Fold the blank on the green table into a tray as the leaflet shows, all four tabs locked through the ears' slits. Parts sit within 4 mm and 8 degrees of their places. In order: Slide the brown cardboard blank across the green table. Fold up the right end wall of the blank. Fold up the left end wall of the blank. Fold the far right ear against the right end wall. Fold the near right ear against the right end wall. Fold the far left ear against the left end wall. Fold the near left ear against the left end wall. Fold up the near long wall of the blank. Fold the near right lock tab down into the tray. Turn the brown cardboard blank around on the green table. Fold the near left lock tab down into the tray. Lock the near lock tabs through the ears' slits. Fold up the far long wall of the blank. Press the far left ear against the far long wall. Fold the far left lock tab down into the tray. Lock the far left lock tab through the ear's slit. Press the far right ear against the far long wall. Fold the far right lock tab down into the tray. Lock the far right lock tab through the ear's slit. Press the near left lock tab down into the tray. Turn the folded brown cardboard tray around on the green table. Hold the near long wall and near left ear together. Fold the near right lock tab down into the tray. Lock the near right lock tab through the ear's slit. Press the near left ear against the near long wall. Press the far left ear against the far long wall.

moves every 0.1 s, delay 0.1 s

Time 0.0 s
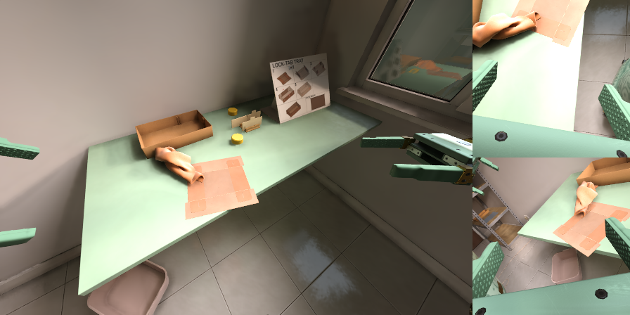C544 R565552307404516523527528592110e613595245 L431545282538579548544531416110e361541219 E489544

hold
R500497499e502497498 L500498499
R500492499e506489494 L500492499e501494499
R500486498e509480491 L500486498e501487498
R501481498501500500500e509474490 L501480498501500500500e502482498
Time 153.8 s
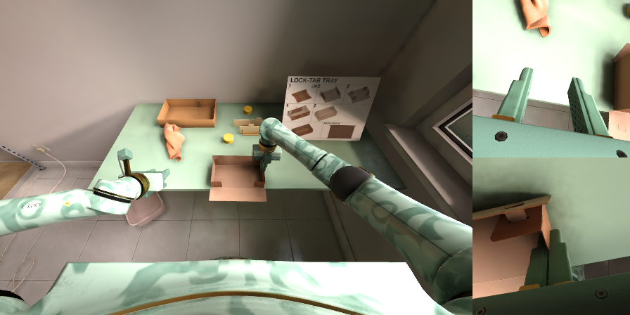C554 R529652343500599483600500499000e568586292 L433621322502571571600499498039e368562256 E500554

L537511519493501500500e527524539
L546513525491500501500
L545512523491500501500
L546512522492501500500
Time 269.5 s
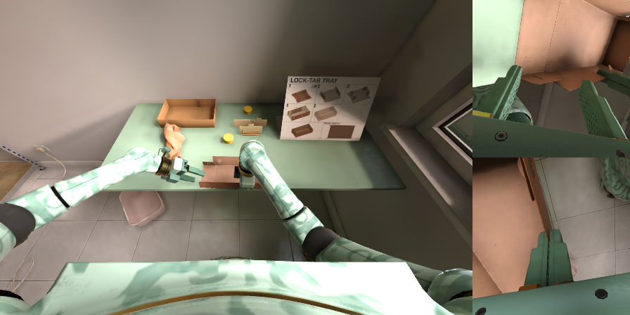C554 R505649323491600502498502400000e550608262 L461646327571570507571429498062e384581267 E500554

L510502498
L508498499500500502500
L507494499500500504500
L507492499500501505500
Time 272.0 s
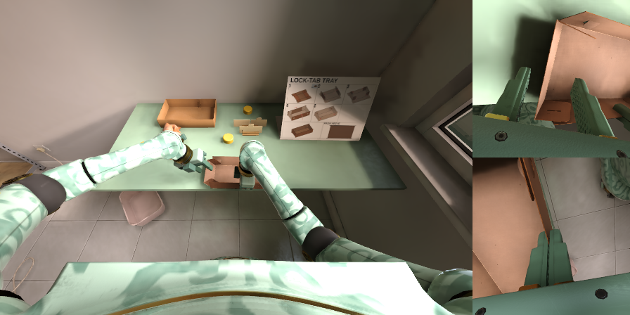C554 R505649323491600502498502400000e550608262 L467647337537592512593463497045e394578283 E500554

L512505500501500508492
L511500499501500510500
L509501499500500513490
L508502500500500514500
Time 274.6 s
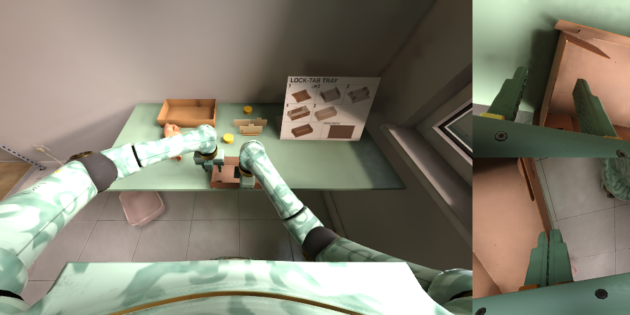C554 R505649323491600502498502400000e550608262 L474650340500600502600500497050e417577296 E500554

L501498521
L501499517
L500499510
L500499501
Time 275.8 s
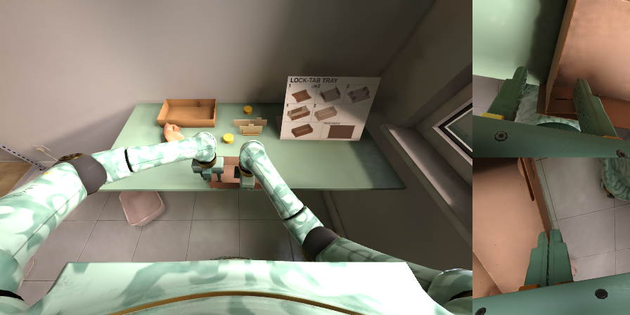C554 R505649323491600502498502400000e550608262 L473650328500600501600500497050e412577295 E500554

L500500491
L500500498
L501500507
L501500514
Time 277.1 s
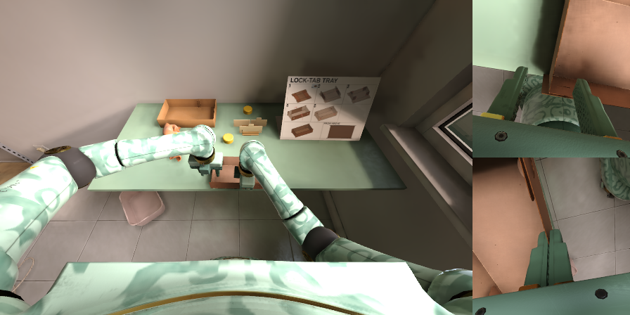C554 R505649323491600502498502400000e550608262 L472640329498600508600502492050e408572296 E500554

L493500495514511504500
L493501495515510505500
L494501495515510505500
L494500495515511504500
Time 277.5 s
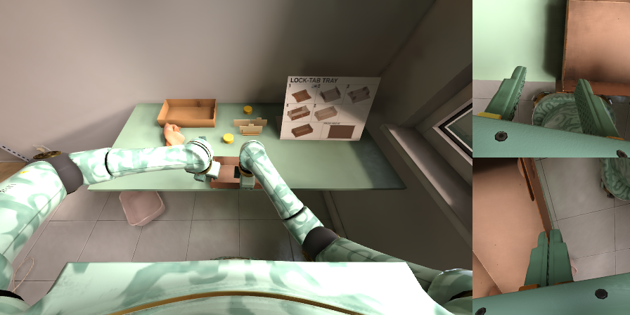C554 R505649323491600502498502400000e550608262 L469639327495596529597511478053e403573293 E500554

L494500495514511504500
L493500495514510504500
L494499495515510505503
L494499495515511505500
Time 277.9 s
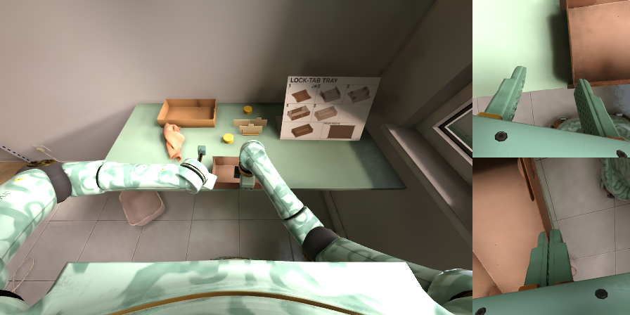C554 R505649323491600502498502400000e550608262 L467639325496587549592522467053e399575289 E500554

L495499495515511504500
L494500494514510504500
L495499494514510504500
L495499495515511504500
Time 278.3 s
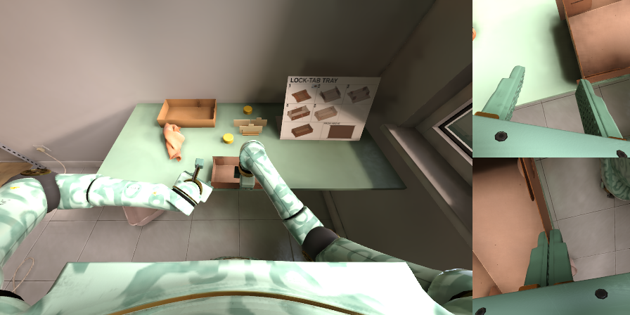C554 R505649323491600502498502400000e550608262 L465639323500575567584536460056e395577284 E500554

L495498495515511504500
L495498494515510504500
L495498494515510504503
L496499494515511504500
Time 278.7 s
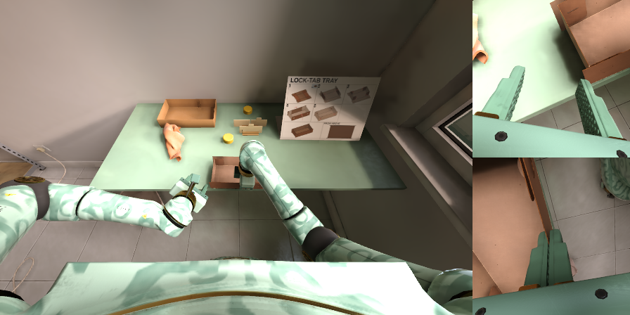C554 R505649323491600502498502400000e550608262 L462638321508559580575549456056e391578280 E500554

L496498493515511505500
L496498493515511505500
L495498493515510504500e496498498
L495498493514510504500e497498498
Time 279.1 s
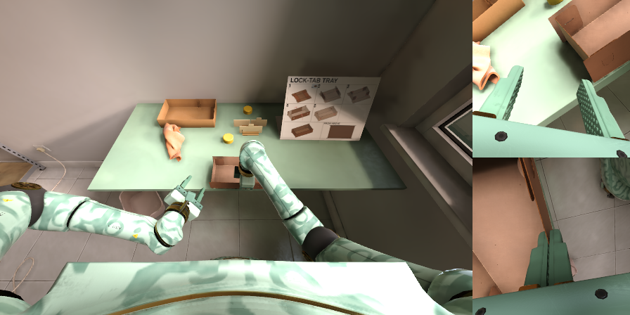C554 R505649323491600502498502400000e550608262 L461637318518541589565563457059e388578277 E500554

L496498493514511504500e495500493
L498499493514511505500e494503490
L500500494514511506500e496505490
L504502495513511507500e498505493
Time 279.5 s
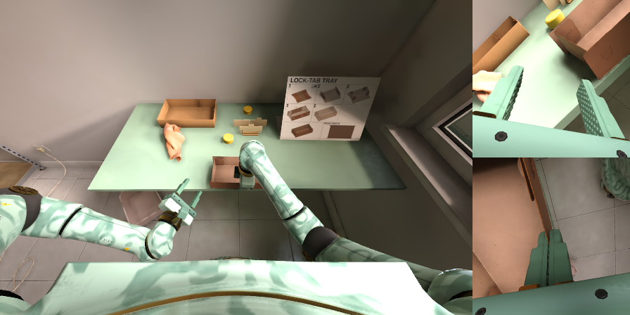C554 R505649323491600502498502400000e550608262 L459637315531524592554575463059e387578275 E500554

L507503497512511509500e501505496
L508504498511511510500e503503500
L508504498511511510500e503503501
L509504498511511509500e503503500
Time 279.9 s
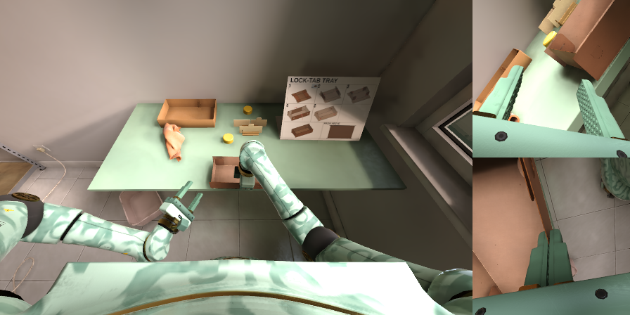C554 R505649323491600502498502400000e550608262 L462638313543512589539587470059e387580273 E500554

L509505497511511509500e502504499
L509505498511511510500e502503499
L509506497510511510500e503502502
L509505497510511510500e504501503
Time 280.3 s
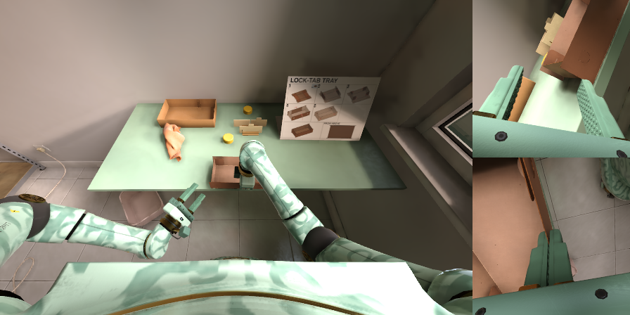C554 R505649323491600502498502400000e550608262 L465640312556504582522596481059e388582273 E500554

L509505498511511510500e503501502
L511506500511511510500e504503502
L513506502510510509500e506503503
L514504508506507506500e508503506
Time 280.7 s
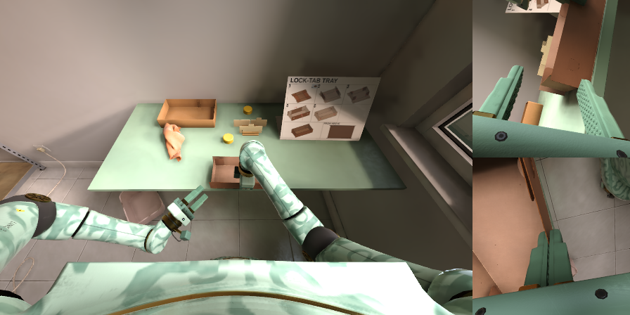C554 R505649323491600502498502400000e550608262 L470643311569500573505600494059e390583274 E500554

L514503513
L509501510
hold
hold
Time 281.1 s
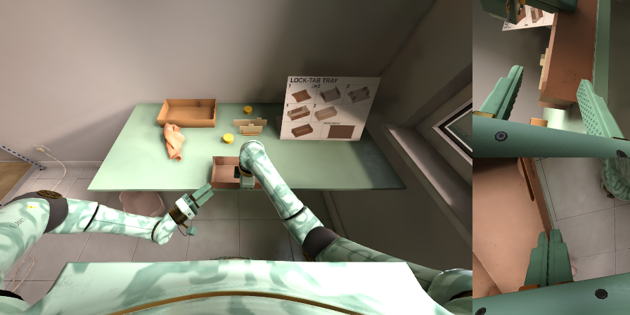C554 R505649323491600502498502400000e550608262 L475644315573500568500600500059e393584276 E500554

L500500499
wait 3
L500500499
hold
hold
L500500500
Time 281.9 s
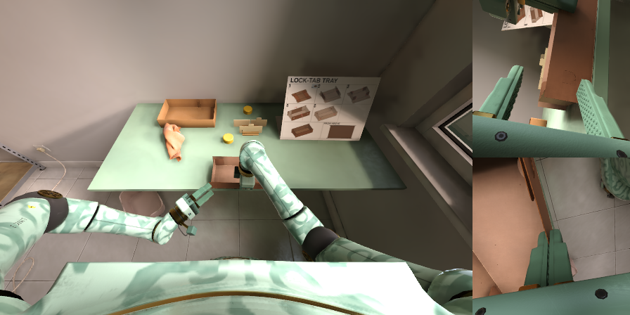C554 R505649323491600502498502400000e550608262 L475644315573500568500600500059e393584276 E500554

hold
L505498502
L515493506
L518492509
L513495509
L506498508
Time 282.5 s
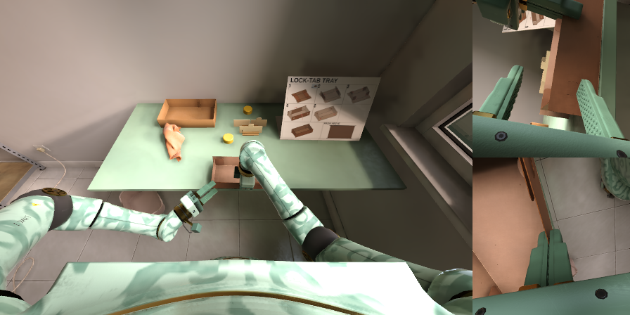C554 R505649323491600502498502400000e550608262 L479643317573500568500600500059e395584278 E500554

L502499508
L500499506
L500498503
L500497500
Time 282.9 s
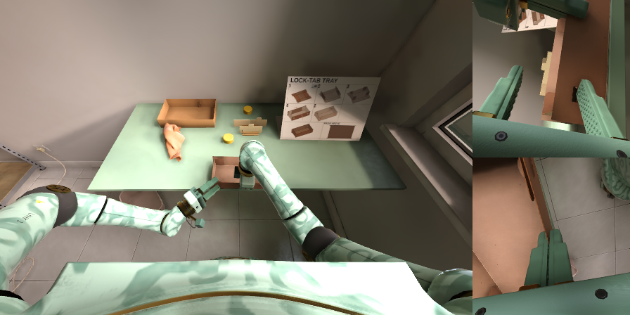C554 R505649323491600502498502400000e550608262 L481642320573500568500600500059e397584279 E500554

L500496499
L500496499
hold
L500500499
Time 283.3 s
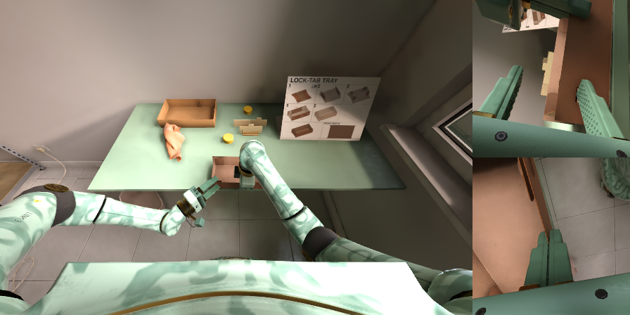C554 R505649323491600502498502400000e550608262 L481641320573501568500600499060e396584279 E500554

L500502497501500500500
L498504494
L495504490
L491504487
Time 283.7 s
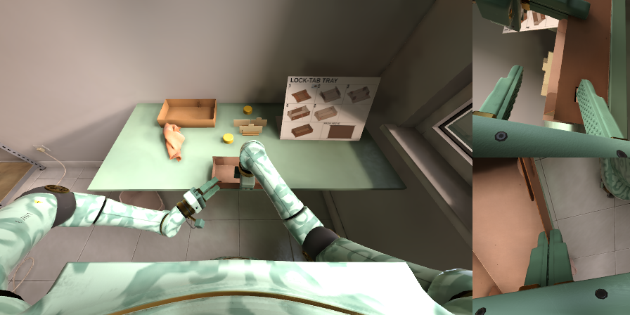C554 R505649323491600502498502400000e550608262 L481642319573500568500600500059e396584279 E500554

L488503484
L489503487
hold
L499500499
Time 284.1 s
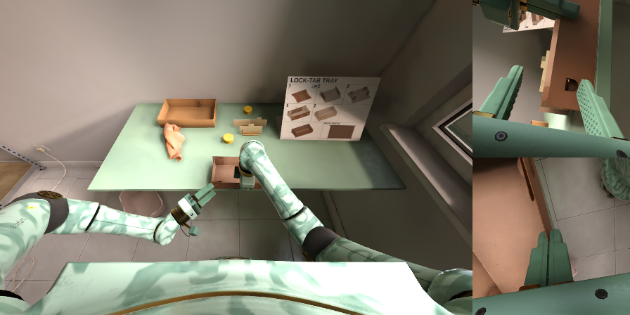C554 R505649323491600502498502400000e550608262 L476643314573500568500600500059e393585275 E500554

hold
hold
L495496499495496496500
L489493498491491492500e492499493
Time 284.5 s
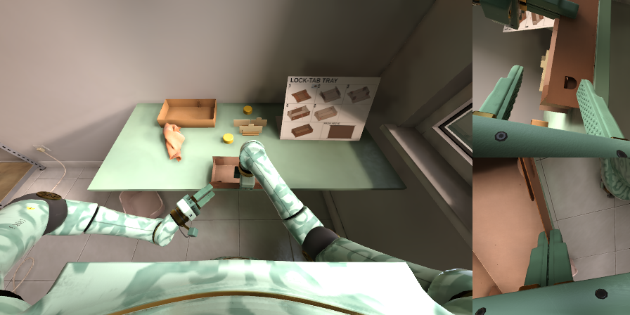C554 R505649323491600502498502400000e550608262 L476643314573500569501600499059e393585275 E500554

L486492497489489490500
L487492497489489490500
L487492498489489490500
L488492498489489490500
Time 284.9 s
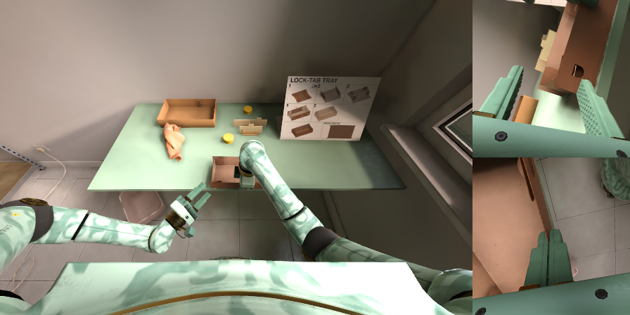C554 R505649323491600502498502400000e550608262 L470640313561503579516597484059e389584271 E500554

L487492497489489490500
L487492497490489490497
L487492497490489490500
L488492497489489490500
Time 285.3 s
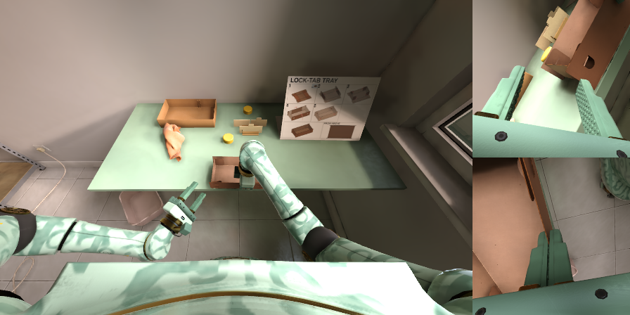C554 R505649323491600502498502400000e550608262 L465637312548509587533590473056e385583266 E500554

L488492497489489490500
L489494498489489491500
L492495500489489491500
L496496501488489491497
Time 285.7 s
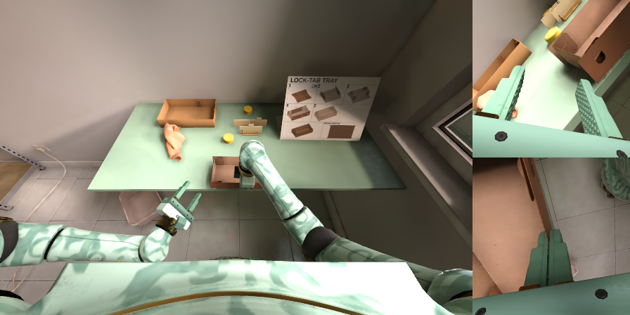C554 R505649323491600502498502400000e550608262 L460634311536518592550579465056e381582261 E500554

L500498503488489492500
L502499504488489493500
L503499504488489493500
L504499504487489493500
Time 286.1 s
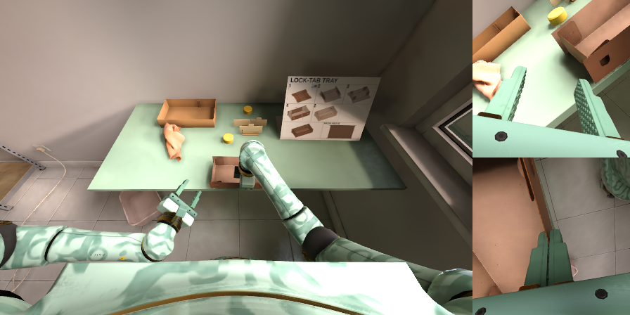C554 R505649323491600502498502400000e550608262 L460633313524531592564566461053e381583260 E500554

L504500504487489492500
L504500504487489492496
L504499503488489493500e509506505
L504499503487489493495
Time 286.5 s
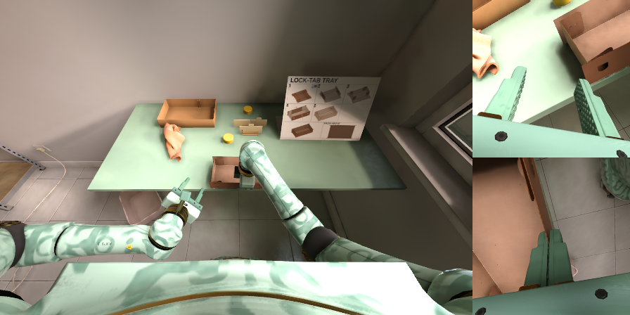C554 R505649323491600502498502400000e550608262 L461633315513547587577550461049e384586260 E500554

L504499504487489493500
L504499503487489493500
L504499502487489493500
L505499503488489492497
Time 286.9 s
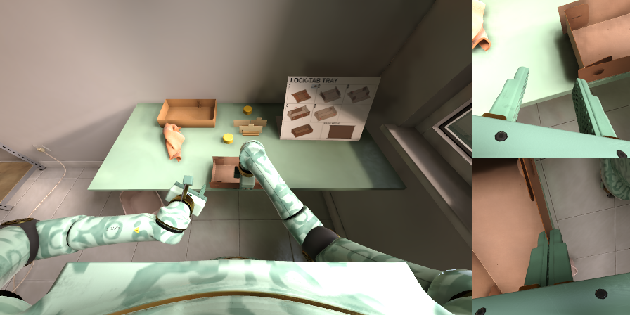C554 R505649323491600502498502400000e550608262 L463633316505562578587535466048e388589262 E500554

L505499503488489493500
L505499502487489493500
L505499502487490493500
L505499502488490493500
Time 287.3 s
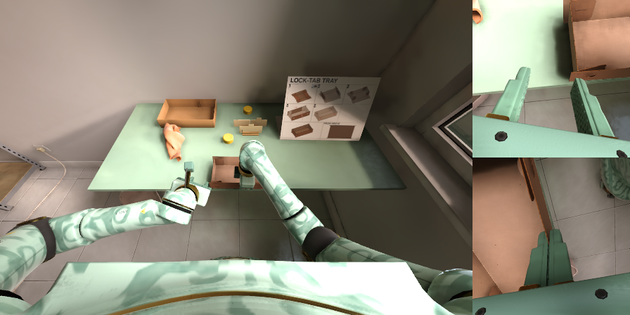C554 R505649323491600502498502400000e550608262 L465633318501575566595520476045e393593264 E500554

L503498501492494495500
L501499500497498498497
L499499500500499500497
L500500500
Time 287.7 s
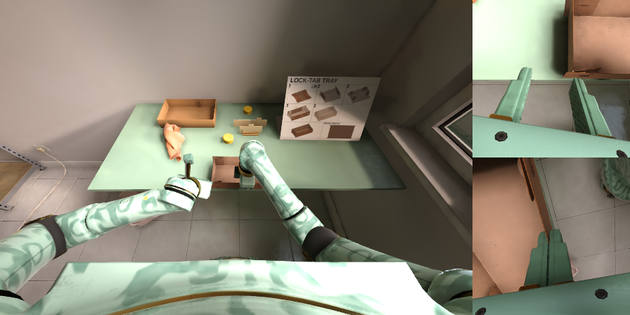C554 R505649323491600502498502400000e550608262 L466633318501581559598512482042e396594266 E500554

hold
hold
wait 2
L502499501495496497500
L504499502490491494497
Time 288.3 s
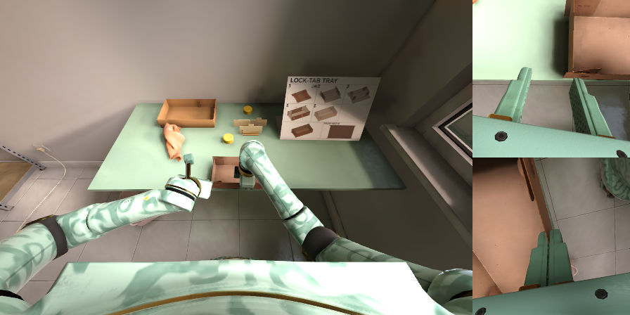C554 R505649323491600502498502400000e550608262 L466633318500581559598512482042e397594266 E500554

L506499502488489493500
L506499501488488493500
L505500501490486493500
L504501501493484494500
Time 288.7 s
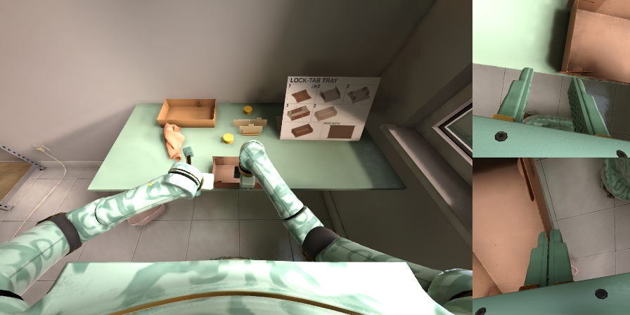C554 R505649323491600502498502400000e550608262 L467633319500589545600502496039e401596268 E500554

L503502501494483495500
L504502501495483495500
L504503501496483495500
L504503501496483496500
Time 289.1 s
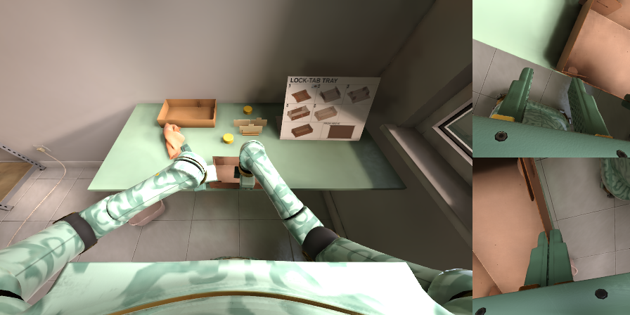C554 R505649323491600502498502400000e550608262 L469634320498593536598494520039e407599269 E500554

L504503500495483496500
L504503500495483495500e515507498
L504503500495483495500e514507497
L504502500495483495500e514506498
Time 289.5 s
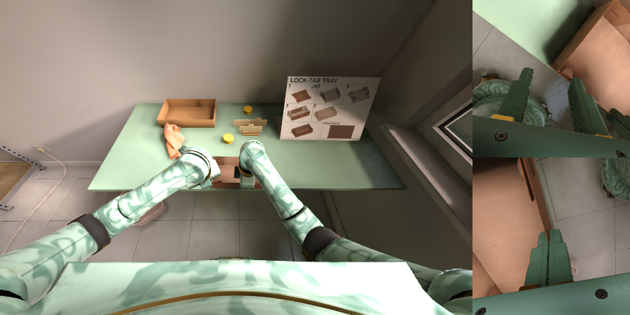C554 R505649323491600502498502400000e550608262 L471635320496596529589490545039e413602269 E500554

L504502501496483495500
L504503501496483495500
L505503500495484496500
L505502500495484496500
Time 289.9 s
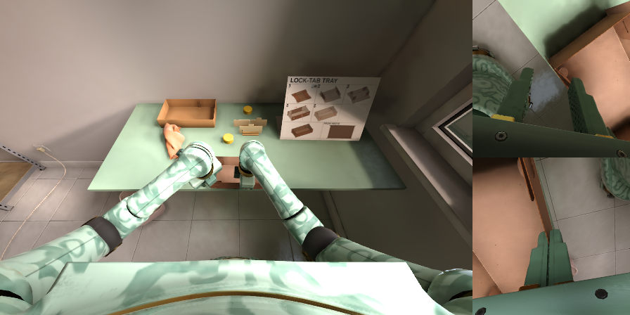C554 R505649323491600502498502400000e550608262 L472637321497598522574487567039e418604268 E500554

L505502500495483495500
L505502500495483495500
L505503500495483495500
L504502501496483495497e511504498
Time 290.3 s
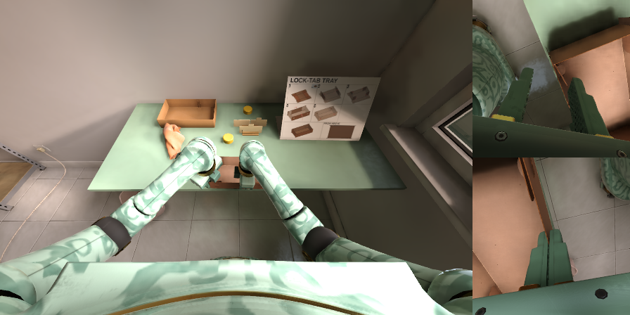C554 R505649323491600502498502400000e550608262 L474638321499599514554489583039e423605268 E500554

L505503501496483495500
L505502501496483495500
L505502501495483495500
L505502501495483495500
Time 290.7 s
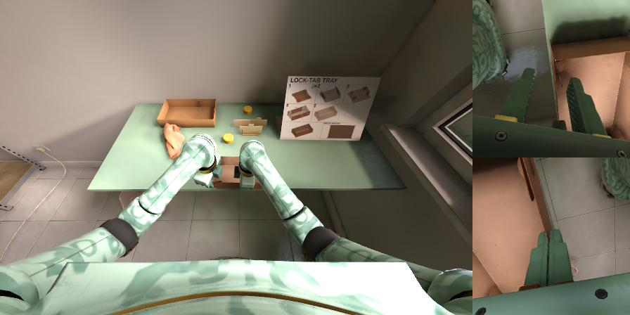C554 R505649323491600502498502400000e550608262 L476639321504600508530491595036e427606268 E500554

L505502501495483495500
L505502500496485496500
L503501500497491498500
L501500500499496499500
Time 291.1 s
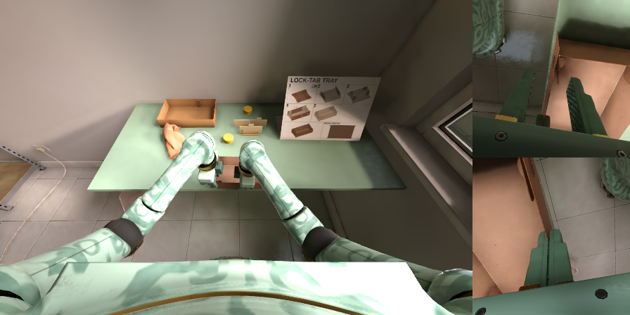C554 R505649323491600502498502400000e550608262 L478640321509600502506497600036e429606268 E500554

hold
hold
L499509501500501500488
L498518503500501500480
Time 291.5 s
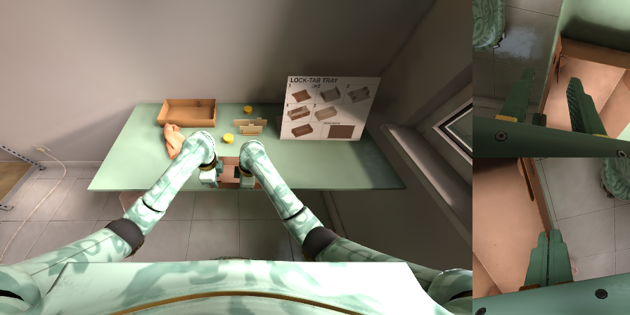C554 R505649323491600502498502400000e550608262 L479640322510599502502498600036e430606268 E500554

L499519502
L500514501500500500500
L500507500
hold
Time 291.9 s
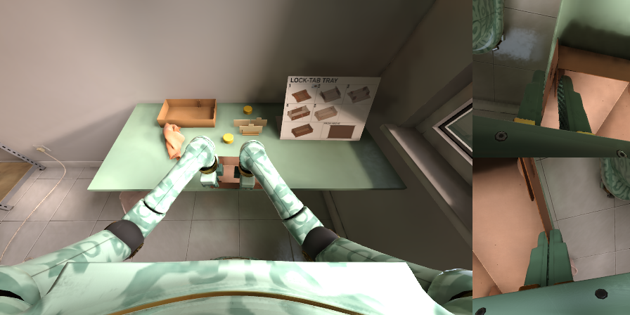C554 R505649323491600502498502400000e550608262 L478647322510599501503499600016e430607266 E500554

hold
L500499500500500500491
hold
hold
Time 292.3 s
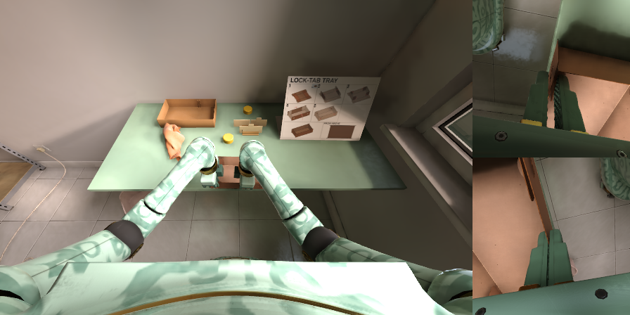C554 R505649323491600502498502400000e550608262 L478648322510599501503499600004e429607266 E500554

hold
L500499500500500500495
hold
hold
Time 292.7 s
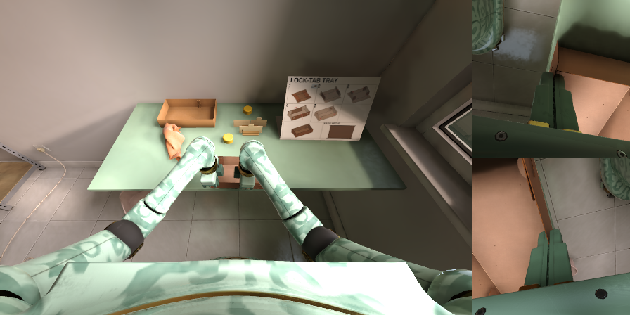C554 R505649323491600502498502400000e550608262 L478648323510599501503499600000e429607266 E500554

hold
L500500499500500500514
hold
hold
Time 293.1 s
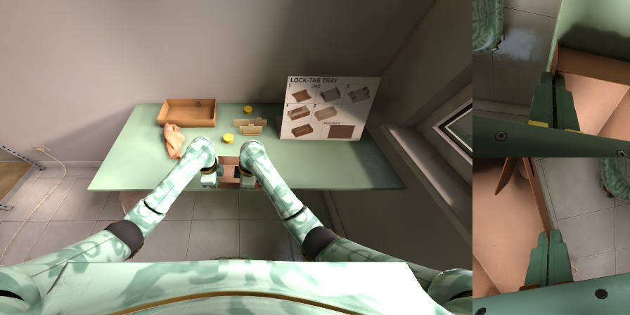C554 R505649323491600502498502400000e550608262 L478648322510599501503498600014e429607266 E500554

L500499500
hold
L500501500
L500503500
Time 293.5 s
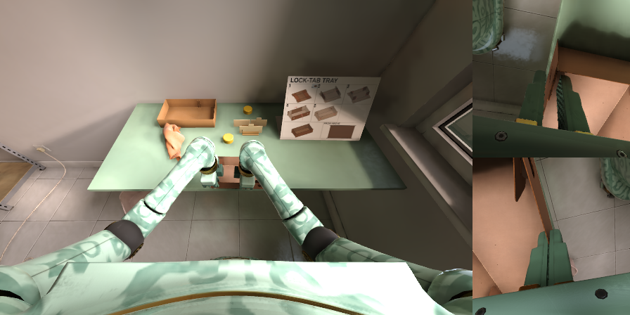C554 R505649323491600502498502400000e550608262 L478648322510599501503499600014e429607266 E500554

L500507500
L500510500
L500510499
L500509499
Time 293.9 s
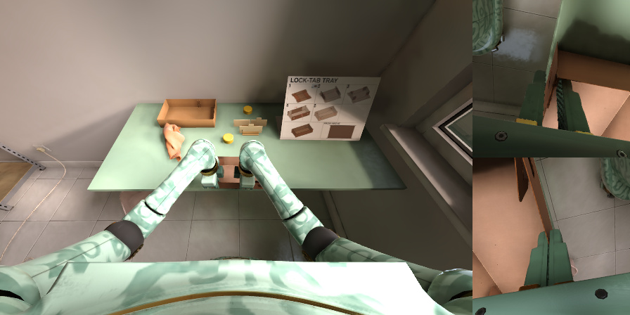C554 R505649323491600502498502400000e550608262 L478651323510600501503499600014e429607266 E500554

L500508500
L500506500
L500498500
L500489499500500500514e502500499
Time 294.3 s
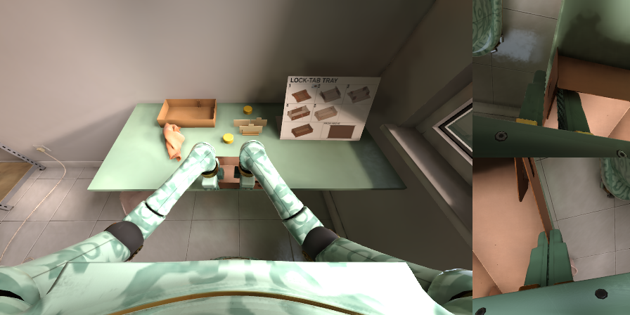C554 R505649323491600502498502400000e550608262 L478654322510600501503499600014e429607266 E500554

L500478499e503500500
L500473499500500500511e503499503
L500473499e503498505
L500476499
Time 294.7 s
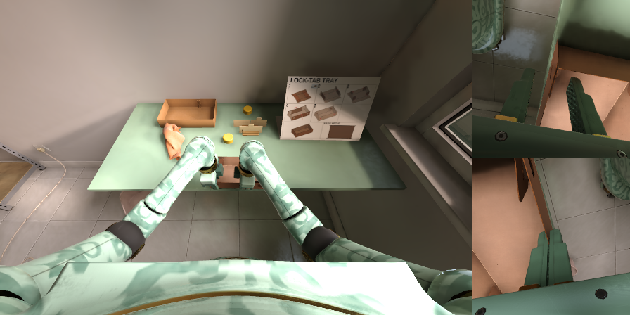C554 R505649323491600502498502400000e550608262 L478645322510599501503498600036e430607266 E500554

L500485500
hold
hold
hold
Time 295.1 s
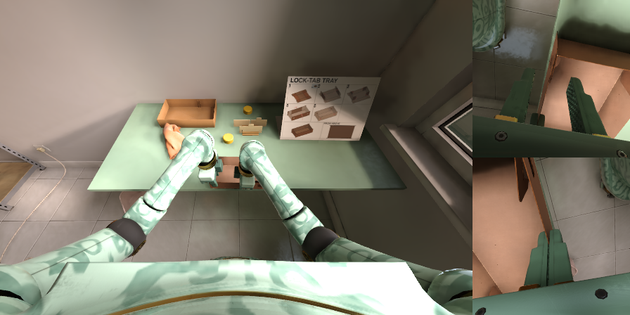C554 R505649323491600502498502400000e550608262 L478640322510599501503498600036e431606268 E500554

L484490499501502501500
L469481499503505503503e472494502
L471484498505509504500e467491504
L481493497506513506504e472491504
